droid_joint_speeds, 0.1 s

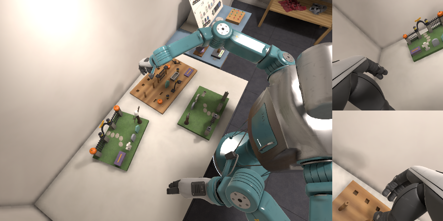R joints 119 30 -109 62 72 -76 75, 712 -315 188, 0 0 -100, 76 -65 0, 34, tips 15 22 124, 21 71 125, 4 71 125. L joints 136 55 -95 106 86 -83 51, 548 258 322, 0 0 -100, -100 0 0, 96, tips 15 12 123, 21 -106 124, 4 -106 125. Torso joints 205. Base. Camera 609 286 941, 1 -45 -89, -100 2 -2

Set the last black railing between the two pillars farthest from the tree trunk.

[-0.02, -0.05, 0.00, -0.07, 0.01, 0.00, -0.02, 0.64, 0.000, 0.000, 0.000, 0.000, 0.000, 0.000, 0.000, 0.000, 0.000, -0.02, 0.01, -0.01, -0.03, 0.00, 0.02, -0.04, 0.00, 0.000, 0.000, 0.000, 0.000, 0.000, 0.000, 0.000, 0.000, 0.000, 0.000, -0.140, -0.223, 0.10]
